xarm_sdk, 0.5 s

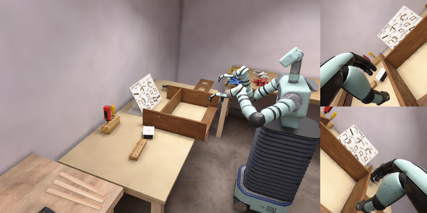R 536 -215 1045, 35 -2 -94, 94 -2 35, 57, tips 13 3 104, 17 73 106, 4 73 106. L 537 214 1045, 34 2 -94, -94 -2 -34, 50, tips 13 -8 104, 18 -71 105, 4 -70 105. Base. Camera 407 1737 1787, 30 -83 -47, -93 -36 4
right.set_servo_cartesian([536.2, -215.2, 1045.3, 159.7, 0.5, 88.5])
right.set_gripper_position(598)
right.move_thumb(13.1, 3.4, 104.2)
right.move_index(17.4, 72.5, 105.5)
right.move_middle(3.5, 72.9, 105.6)
left.set_servo_cartesian([537.5, 214.2, 1045.4, -159.9, 0.5, -88.7])
left.set_gripper_position(524)
left.move_thumb(12.9, -8.2, 104.1)
left.move_index(17.8, -70.6, 105.0)
left.move_middle(3.7, -70.3, 105.2)
base.move(0.0, 0.0, 0.0)

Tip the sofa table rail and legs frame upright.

right.set_servo_cartesian([519.6, -209.3, 933.7, 140.0, 1.4, 83.5])
right.set_gripper_position(493)
right.move_thumb(13.1, 10.4, 104.4)
right.move_index(17.4, 70.2, 105.6)
right.move_middle(3.5, 70.6, 104.9)
left.set_servo_cartesian([523.7, 186.5, 933.7, -139.7, 1.4, -85.2])
left.set_gripper_position(531)
left.move_thumb(13.0, -7.6, 104.1)
left.move_index(17.8, -70.9, 105.0)
left.move_middle(3.7, -70.2, 104.7)
base.move(-0.2, -0.2, 0.0)
